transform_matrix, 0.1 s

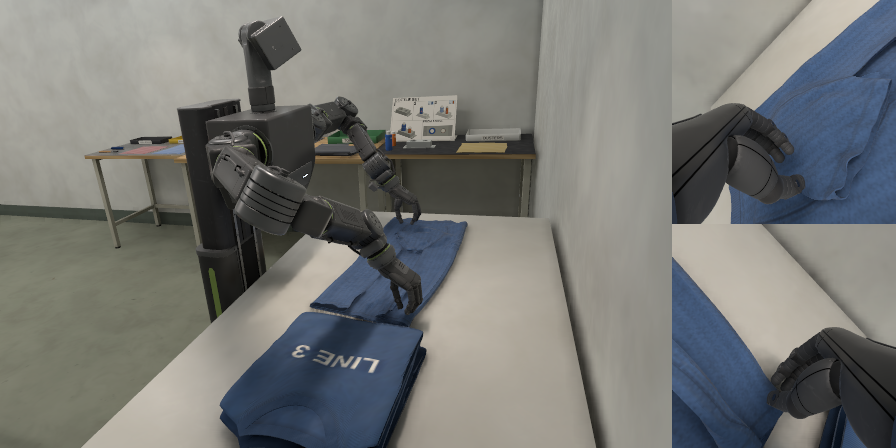R 443 -176 40, -7 0 -100, 100 1 -7, 6, tips 12 30 105, 18 48 105, 3 49 105, -10 49 102, -23 51 92. L 347 318 57, 0 0 -100, -100 -1 0, 22, tips 12 -22 104, 18 -57 105, 3 -57 105, -11 -57 102, -23 -58 92. Base. Camera 646 -1082 583, -34 88 -34, 94 34 -8
right matrix: -0.006 0.997 -0.072 0.443 1.000 0.006 -0.003 -0.176 -0.002 -0.072 -0.997 0.040; gripper: 0.006; thumb: 0.012 0.030 0.105; index: 0.018 0.048 0.105; middle: 0.003 0.049 0.105; ring: -0.010 0.049 0.102; little: -0.023 0.051 0.092
left matrix: 0.007 -1.000 -0.003 0.347 -1.000 -0.007 0.000 0.318 0.000 0.003 -1.000 0.057; gripper: 0.022; thumb: 0.012 -0.022 0.104; index: 0.018 -0.057 0.105; middle: 0.003 -0.057 0.105; ring: -0.011 -0.057 0.102; little: -0.023 -0.058 0.092
base: 0.000 0.000 0.000

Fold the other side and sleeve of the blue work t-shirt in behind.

right matrix: -0.006 0.997 -0.072 0.441 1.000 0.006 -0.003 -0.177 -0.002 -0.072 -0.997 0.031; middle: 0.003 0.049 0.106
left thumb: 0.013 -0.021 0.105; little: -0.023 -0.059 0.092
